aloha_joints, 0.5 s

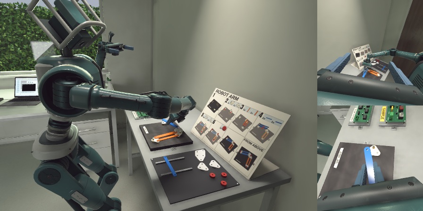R joints 81 17 -100 61 -50 64 -82, 520 16 58, -23 60 -77, 93 37 1, 19. L joints 5 57 56 132 -56 71 -15, 305 278 453, 59 -81 -7, -81 -58 -12, 110. Torso joints 373. Base. Camera 170 -864 523, 28 89 -36, 96 -29 2
[0.092, 1.000, 0.971, 2.312, -0.972, 1.239, -0.254, 1.00, 1.422, 0.290, -1.746, 1.057, -0.877, 1.110, -1.429, 0.17, 0.373, 0.000, 0.000, 0.000]

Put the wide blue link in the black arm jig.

[0.093, 1.001, 0.971, 2.311, -0.972, 1.239, -0.254, 1.00, 1.396, 0.279, -1.747, 1.038, -0.884, 1.097, -1.446, 0.00, 0.373, 0.000, 0.000, 0.000]
